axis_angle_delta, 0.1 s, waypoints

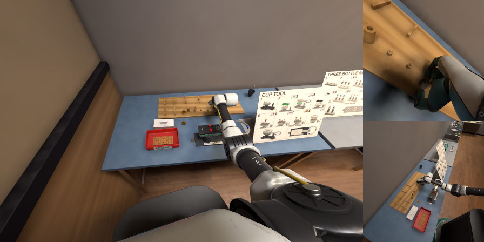R 618 -425 8, 0 0 -100, 99 -16 0, 19, tips 17 23 106, 17 71 107, 6 44 74, -10 40 66, -21 39 59. Base. Head -15 50. Camera 67 -25 663, 62 -16 -77, -26 -97 0

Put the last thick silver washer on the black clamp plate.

position: -0.1 0.1 -0.2; rotation: -0.26 -0.24 -0.94 0.5; gripper: 1.9; thumb: 0.0 0.0 0.0; index: -0.1 0.0 0.1; middle: 0.0 0.0 0.0; ring: 0.0 0.0 0.0; little: -0.1 0.0 0.0
base: 0.0 0.0 -0.1
head: 0.2 0.1
